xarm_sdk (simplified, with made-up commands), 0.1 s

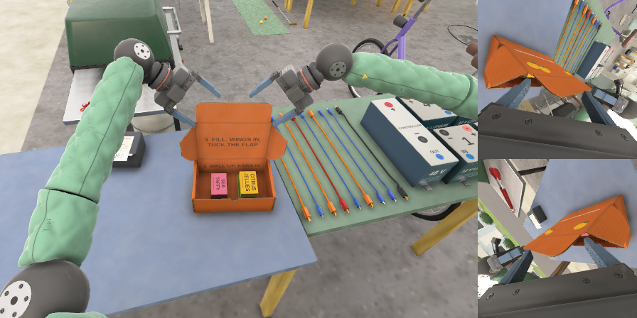R 802 -188 284, 38 63 -68, -57 -42 -71, 100. L 891 -40 284, -38 -63 -68, -10 -70 70, 100. Base. Camera 351 241 759, 53 -41 -75, -57 -82 5
right.set_servo_cartesian([802.1, -187.9, 284.2, -133.9, 11.4, -42.1])
right.set_gripper_position(775)
left.set_servo_cartesian([891.0, -40.1, 284.1, 134.2, 11.6, -20.1])
left.set_gripper_position(771)
base.move(0.0, 0.0, 0.0)

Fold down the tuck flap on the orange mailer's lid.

right.set_servo_cartesian([802.0, -186.3, 282.5, -133.8, 11.3, -41.9])
left.set_servo_cartesian([890.1, -41.1, 282.3, 134.0, 11.4, -20.4])
base.move(0.1, 0.0, 0.0)
